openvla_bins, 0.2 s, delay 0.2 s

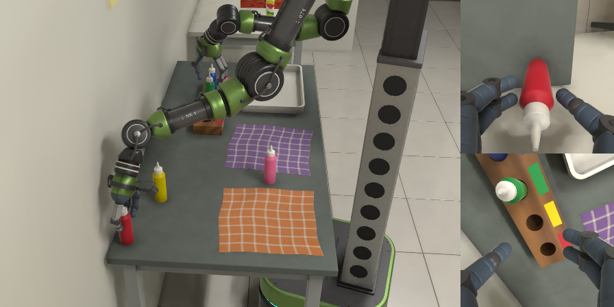R -72 -266 1894, 0 82 57, 91 23 -34, 59, tips 0 -39 145, 12 37 147, -12 38 146. L -276 171 1401, -12 80 59, -24 55 -80, 44, tips 0 31 145, 12 -30 147, -12 -30 147. Base. Camera 1022, 0 -82 -57

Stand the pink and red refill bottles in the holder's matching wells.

135 148 98 128 109 115 122 128 128 128 128 128 128 128 128 128 128 128 128 128 128 128 91 128 128 128 128 128 128 128 128 128 128 128 128
